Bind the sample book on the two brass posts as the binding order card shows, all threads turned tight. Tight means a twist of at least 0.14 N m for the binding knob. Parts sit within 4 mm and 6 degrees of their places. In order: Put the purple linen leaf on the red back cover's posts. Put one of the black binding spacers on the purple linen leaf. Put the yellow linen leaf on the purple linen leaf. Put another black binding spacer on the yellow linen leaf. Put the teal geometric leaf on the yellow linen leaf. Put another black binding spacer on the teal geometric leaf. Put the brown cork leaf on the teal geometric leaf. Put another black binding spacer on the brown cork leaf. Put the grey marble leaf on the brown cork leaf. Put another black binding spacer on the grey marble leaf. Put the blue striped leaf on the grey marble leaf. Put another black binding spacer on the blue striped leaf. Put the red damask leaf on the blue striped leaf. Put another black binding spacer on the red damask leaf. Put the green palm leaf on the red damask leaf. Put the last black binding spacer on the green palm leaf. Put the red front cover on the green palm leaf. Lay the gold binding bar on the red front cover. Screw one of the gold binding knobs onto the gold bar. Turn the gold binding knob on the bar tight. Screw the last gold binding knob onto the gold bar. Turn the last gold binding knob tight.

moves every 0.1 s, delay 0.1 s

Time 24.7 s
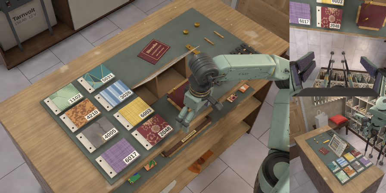C553 R542745414500600500567500574120e622718435

hold
R500497500
R500491500e500491500
R500485500e500484500
R500483500e500482501
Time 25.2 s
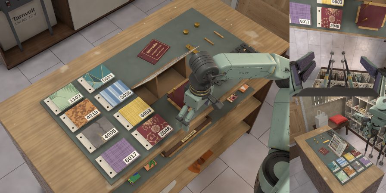C553 R541743414500600500567500574120e622717435

R500489500e500488500
hold
R500500500
hold
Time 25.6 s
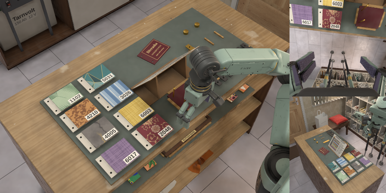C553 R541739414500600500567500574120e622712435

hold
B501500500
B507501500
B520503500
B536505499
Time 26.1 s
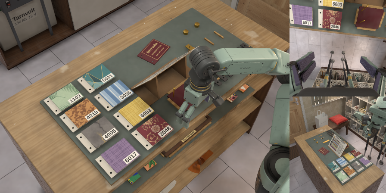C553 R541739414500600500567500574120e622712436

B549506499
B558507499
B563508499
B564508499
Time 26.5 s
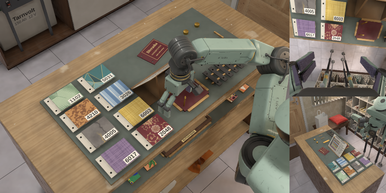C553 R524739426500600500567500574120e607712446

B559508499
B552507499
B541505499
B527503500
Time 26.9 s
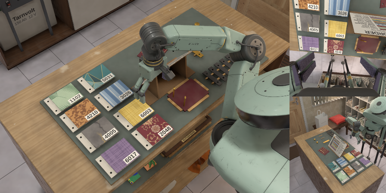C553 R503739442500600500568500574120e584712462

B512502500
hold
hold
hold
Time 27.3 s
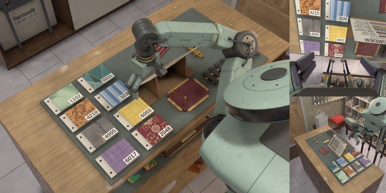C553 R501739443500600500568500574120e581712464

hold
hold
hold
R501503500500506500500
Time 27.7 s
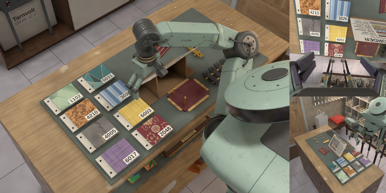C553 R501739443500600500568500574120e582712464

R503507499500514501500
R506512498499524502500
R508515497499531502500e517504497
R509517498499536502500e517506498
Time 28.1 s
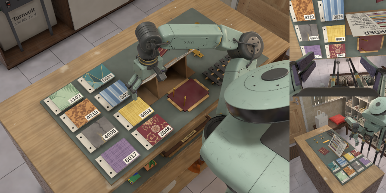C553 R502743443498600499583502555120e585711463

R509518498499538502500e516511501
R509518497499538502500e517508499
R509518497499537502500e515510500
R509519497499538503500e517508497
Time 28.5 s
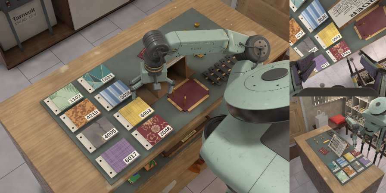C553 R506751441495600500600505499120e593715462

R509518498499538503500e515511499
R509518498499538502500e517503494
R509518497498538502500e515505495
R509518498499537502500e515505495
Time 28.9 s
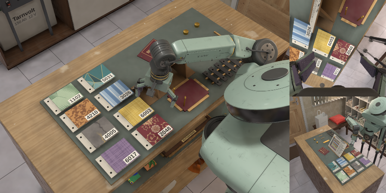C553 R509758440493600502588508453120e598717461

R509518498499537502500e512508498
R508517499499536502500e511506498
R507517499499536502500e509508500
R506516501499535502500e507507499
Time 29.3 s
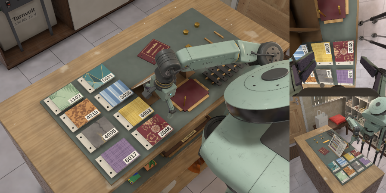C553 R513765440491599505552509415120e604720459

R504516502499534502500e505508501
R504515502499533502500e504507501
R503515503499530502500e505501498
R503521507500521501500e506500497
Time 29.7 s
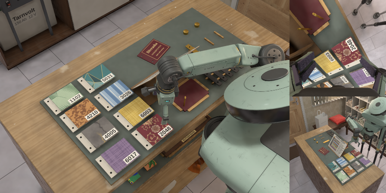C553 R515771440492599508507509401120e606723459

R501528512500512501500
R499533517
R496532520
R495527519
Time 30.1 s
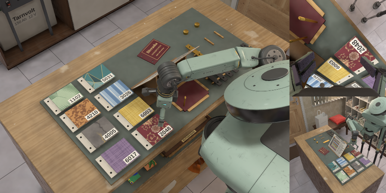C553 R515783446492599509492508401120e608725459

R495520516
R497511509
hold
R500500500
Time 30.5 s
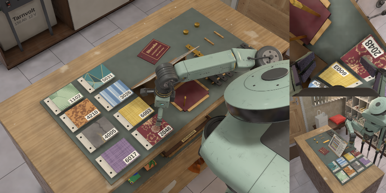C553 R513790451492599509492508401120e607729461

hold
R500500501
R501500504
R501500508
R501500512
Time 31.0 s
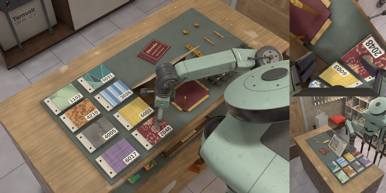C553 R513790452492599509492508401120e608729461

R501500515
R501500517
R501500517
R501500515
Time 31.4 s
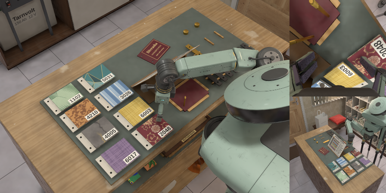C553 R514790457492599509492508401119e609731461

R501500511
R500500506
R500500503
hold
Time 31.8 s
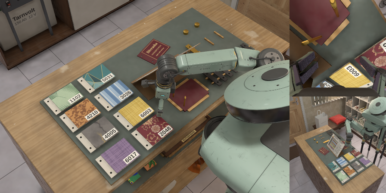C553 R514790462492599509492508401119e609731461

hold
hold
R499495492
R497489482
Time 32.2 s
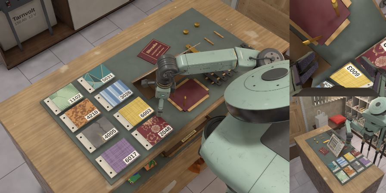C553 R514790462492599509492508401119e610731461

R490484467500497499500
R483482457500494499488
R475488451499487498500e458493519
R469495450498482497500e444505527
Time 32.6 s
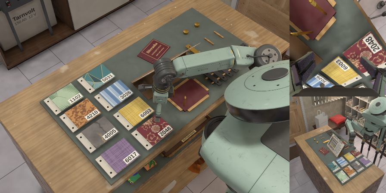C553 R510784450492599509496509400120e604726462

R465500451498479497500e435503525
R463501452498478497500
R464501453498478497500e429501513
R464502453498478497500e425510510
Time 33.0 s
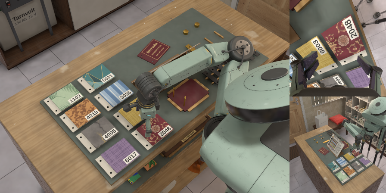C553 R497783430495600506524507403108e579725471

R464502453498479498500e426509502
R464502454498480498500
R464504453498479498500
R466508458498482498500
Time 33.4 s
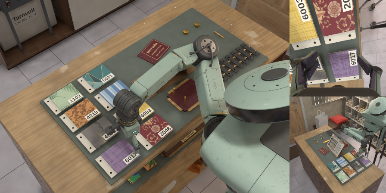C553 R482784411498600502552503415108e548727473

R473511468499488499500
R481512480
R491508492
R497503498
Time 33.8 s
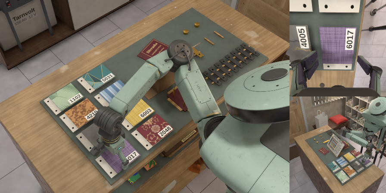C553 R470788398501600501567500425108e528728467

hold
hold
R500506500
R500511500499501500500
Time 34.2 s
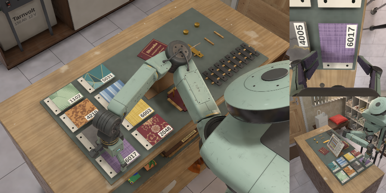C553 R470789397500600500566500425108e527728467

R500512500
R500508501500500500482
hold
R500500500
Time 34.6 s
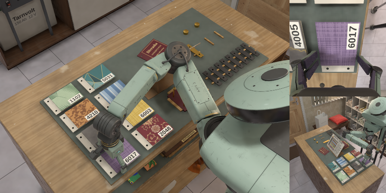C553 R470793397500600500566500425107e527730467

hold
hold
hold
hold
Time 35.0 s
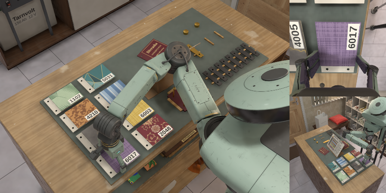C553 R470793397500600500566500425099e527730467

hold
R500491500
R502480501
R508468509
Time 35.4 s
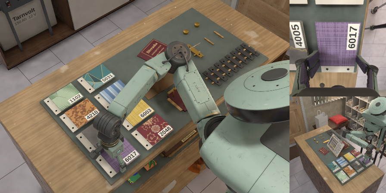C553 R470790397500600500566500425099e527729467

R517464518
R527472529
R535484537
R539493543
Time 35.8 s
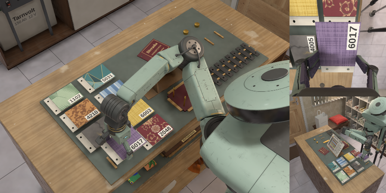C553 R478778406499600500566501425099e538725469

R540496543
R539497543
R540496543e564513503
R540496543e567506496
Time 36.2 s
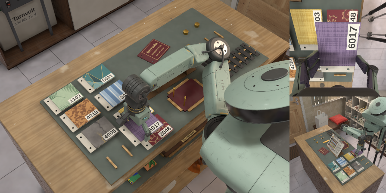C553 R496776425499600500566500425099e569733475

R540496543e568498487
R540496543e568496481
R540497543e565492474
R539496542e558497473
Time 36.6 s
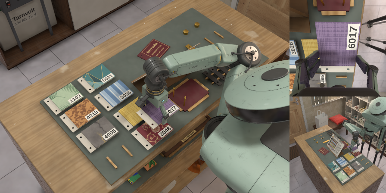C553 R512774442499600499566500425099e597732468

R539496542e551495470
R538496542e545499471
R538496542e540494469
R538498542e533500473
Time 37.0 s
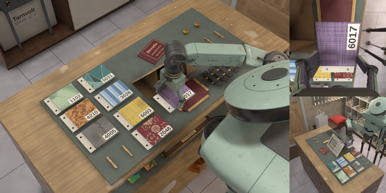C553 R526773457499600499566500425099e613732458

R537500540e528498474
R529505530e520495478
R520507519501499499500e513496485
R509505509e505499494
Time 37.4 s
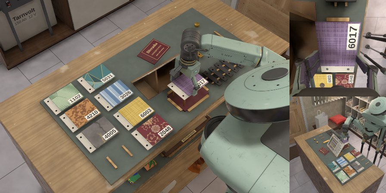C553 R540774471499600499566500425099e625731448

hold
hold
hold
R500502499
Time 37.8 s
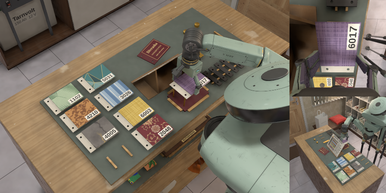C553 R542774472500600500567500425099e626731446

R500505499500501500500
R500509500
R500513500
R500522500
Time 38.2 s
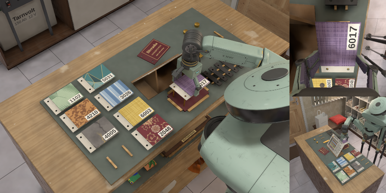C553 R542777472500600500566500425099e626731446

R500531500
R500533500
R500529500
R500518500
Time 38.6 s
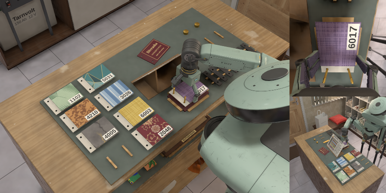C553 R542789472500600500566500425099e628737447

R500509500501500500510
R500503500500500500508
R500502500
R500501500
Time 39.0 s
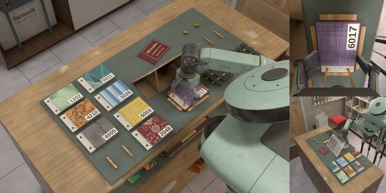C553 R542793472500600500566500425107e628739447

hold
hold
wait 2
R504493504
R511486509
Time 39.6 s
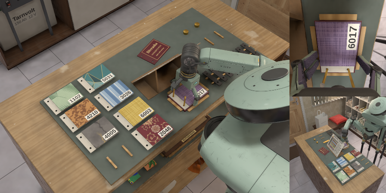C553 R542793472500600500566500425107e628739447

R523485520
R533488530
R541492536
R544494535
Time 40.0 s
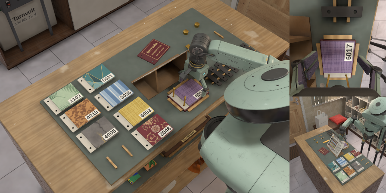C553 R554787483500600500566500425107e633740441

R546497534e512503484
R544500532e509490483
R533506524e506489487
R520510516e504497493
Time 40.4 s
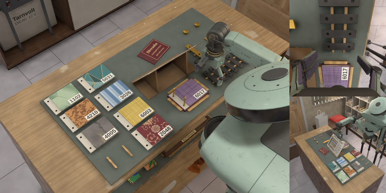C553 R570786495500600499566500425107e636740436

R509509508e502502498
hold
hold
hold
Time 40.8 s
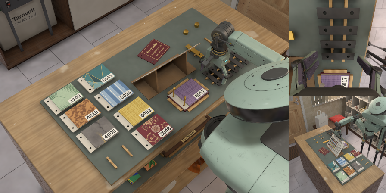C553 R574789498500600500566500425107e637739435

R498505499501499500500
R498509498
R499510498
R500508499500500500482
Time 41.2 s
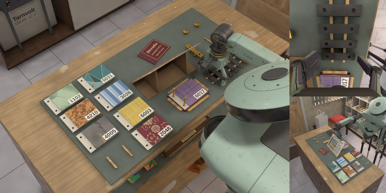C553 R573791497500600501567501426107e638740434

hold
R500500500
hold
hold
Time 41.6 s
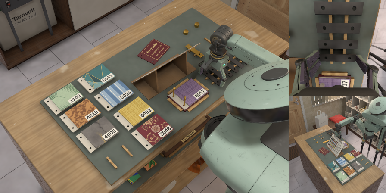C553 R573793497500600501567501426100e638741434

hold
hold
hold
R499490499
R496480497
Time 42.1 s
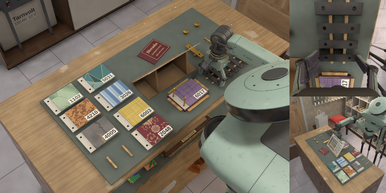C553 R573793497500600501567501426099e638741434

R485472488
R472472478
R462476469
R457481465
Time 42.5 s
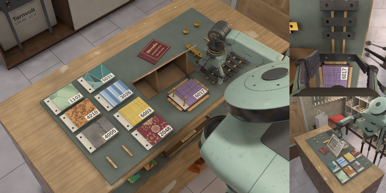C553 R567783492500600501567501425099e636735435

R455484463
R455485464
R454487463e478479515
R456490464e476479515
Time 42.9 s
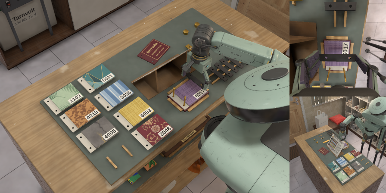C553 R549776478501600501567501426099e630728440

R465498471
R476504480e487501515
R489505491e494508511
hold
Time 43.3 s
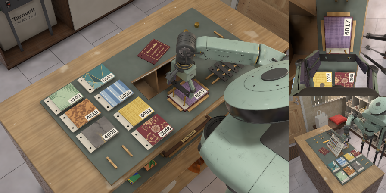C553 R535774466501600501567500426099e622722446

R500500500
hold
R500501500
R501503500
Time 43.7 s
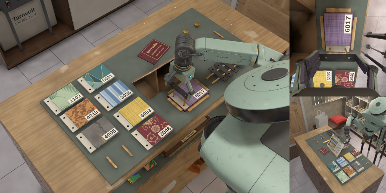C553 R534774466500600501567500426099e622723447

R501506500499500500500
R501509501
R500513501
R500522500
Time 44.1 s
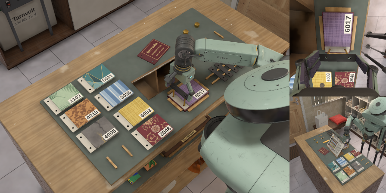C553 R534777466500600500567500425099e622725447

R500530499
R500532500
R500528500
R500517500
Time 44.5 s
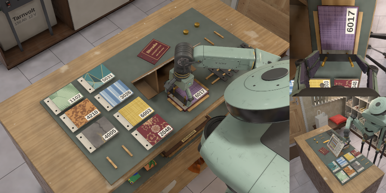C553 R534787466500600499567500426099e623729449

R500508500501500500510
R500504500500500500508
R500504500
hold
